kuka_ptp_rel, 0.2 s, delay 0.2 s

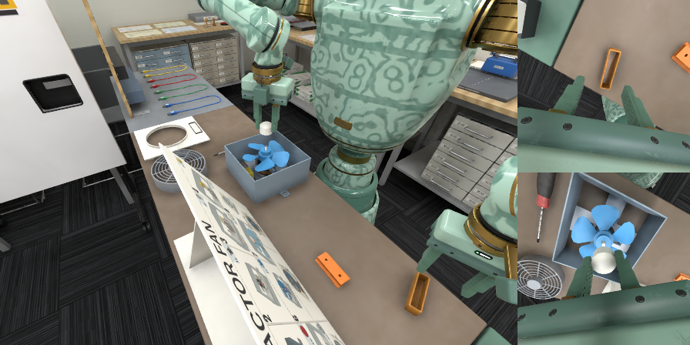R joints 110 29 -109 121 -112 88 -142, 381 -94 171, 0 0 -100, -42 91 0, 33. L joints 108 71 -123 113 -119 80 29, 407 371 89, 0 0 -100, 16 -99 0, 56. Torso joints 325. Base. Camera 759 293 491, -50 -55 -67, -74 68 -1

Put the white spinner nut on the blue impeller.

R: PTP_REL {A1 -2.01, A2 -0.36, A3 -1.33, A4 -0.36, A5 -2.03, A6 -1.56, A7 1.14}
R: GRIP(0.1)
L: PTP_REL {A1 -0.03, A2 -0.06, A3 0.01, A4 -0.09, A5 0.05, A6 -0.02, A7 -0.03}
